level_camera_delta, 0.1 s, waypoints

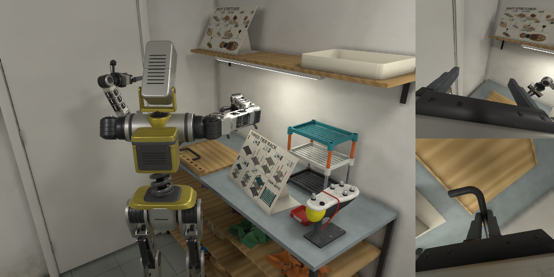R 153 698 1831, -1 97 26, -20 -25 95, 14. L -420 339 1735, 47 7 88, 88 7 -47, 110. Base. Camera 914, -1 38 92, 100 3 0

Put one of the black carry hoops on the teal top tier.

R570454499511524492486 L500500501 B500500500
